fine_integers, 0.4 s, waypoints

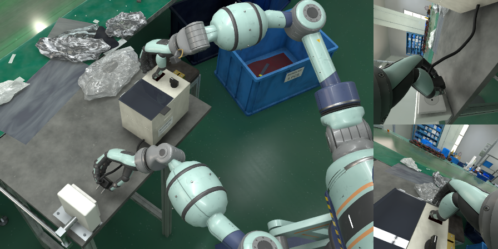R 568 -509 156, 21 7 -98, 73 -68 11, 19, tips 14 31 124, 21 64 125, 4 65 126, -12 65 122. L 702 -200 66, 58 36 -74, -64 75 -14, 29, tips 17 -23 125, 21 -67 127, 4 -67 126, -12 -52 119. Camera 571 362 1088, -8 -58 -81, -100 9 4
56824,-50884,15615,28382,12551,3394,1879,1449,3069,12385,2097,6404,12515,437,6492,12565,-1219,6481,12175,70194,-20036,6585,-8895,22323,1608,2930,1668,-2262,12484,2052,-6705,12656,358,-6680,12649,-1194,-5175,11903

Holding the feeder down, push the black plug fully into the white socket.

56920,-50990,14835,28372,12530,3253,2152,1477,2769,12483,2095,6375,12438,438,6425,12527,-1221,6439,12176,70874,-19633,6313,-7574,19964,2946,1419,2065,-7363,9959,1979,-3465,11317,462,-4697,11844,-1150,-5134,11878
